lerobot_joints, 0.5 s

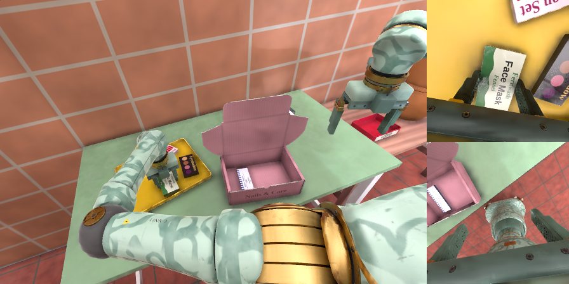R joints 127 13 -90 101 -101 111 -128, 412 4 1065, 0 0 -100, 0 -100 0, 110. L joints 24 77 -21 88 104 -94 62, 433 562 797, 5 2 -100, 50 -86 1, 58. Torso joints 248. Base. Camera -11 309 1420, 72 10 -68, 8 -99 -7
{"right_j1.pos": 126.5, "right_j2.pos": 13.0, "right_j3.pos": -89.8, "right_j4.pos": 100.6, "right_j5.pos": -101.2, "right_j6.pos": 111.1, "right_j7.pos": -128.1, "right_grip.pos": 100, "left_j1.pos": 24.0, "left_j2.pos": 77.1, "left_j3.pos": -20.9, "left_j4.pos": 88.2, "left_j5.pos": 104.3, "left_j6.pos": -93.9, "left_j7.pos": 61.6, "left_grip.pos": 53, "t1.pos": 247.6, "forward.pos": 0.0, "left.pos": 0.0, "turn_left.pos": 0.0}

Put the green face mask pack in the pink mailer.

{"right_j1.pos": 126.5, "right_j2.pos": 13.0, "right_j3.pos": -89.8, "right_j4.pos": 100.7, "right_j5.pos": -101.2, "right_j6.pos": 111.1, "right_j7.pos": -128.0, "right_grip.pos": 100, "left_j1.pos": 27.2, "left_j2.pos": 84.8, "left_j3.pos": -19.7, "left_j4.pos": 95.6, "left_j5.pos": 113.9, "left_j6.pos": -100.4, "left_j7.pos": 67.7, "left_grip.pos": 49, "t1.pos": 247.6, "forward.pos": 0.0, "left.pos": -0.1, "turn_left.pos": 0.0}
